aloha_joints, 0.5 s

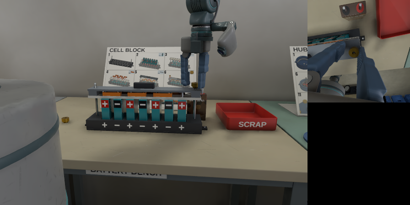R joints 54 47 87 0 46 165, 397 -506 952, 0 0 -100, -63 -78 0, 37. Torso joints 264. Base. Camera -311 -275 1079, 96 -11 -25, -12 -99 -1
[0.943, 0.828, 1.511, -0.002, 0.803, 2.881, 0.41, 0.264, 0.000, 0.000, 0.000]

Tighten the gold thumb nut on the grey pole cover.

[0.935, 0.849, 1.467, -0.004, 0.825, 2.029, 0.41, 0.264, 0.000, 0.000, 0.000]
